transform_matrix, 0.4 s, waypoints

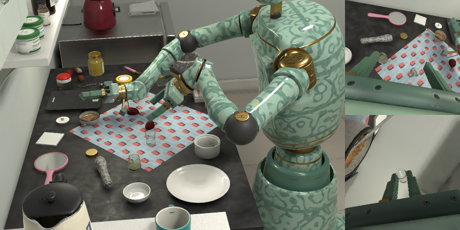R 815 -88 117, 95 28 10, -28 70 66, 20. L 562 171 187, 76 -10 -65, -13 -99 0, 101. Base. Camera 566 1678 1016, -4 -87 -49, -100 6 -3
right matrix: -0.116 -0.277 0.954 0.815 0.652 0.703 0.284 -0.088 -0.749 0.655 0.099 0.117; gripper: 0.020
left matrix: 0.641 -0.132 0.757 0.562 -0.086 -0.991 -0.100 0.171 0.763 -0.001 -0.646 0.187; gripper: 0.101
base: 0.000 0.000 0.000

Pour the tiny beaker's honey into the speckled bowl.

right matrix: -0.310 0.020 0.950 0.821 0.887 0.366 0.282 -0.094 -0.342 0.930 -0.131 0.086; gripper: 0.015
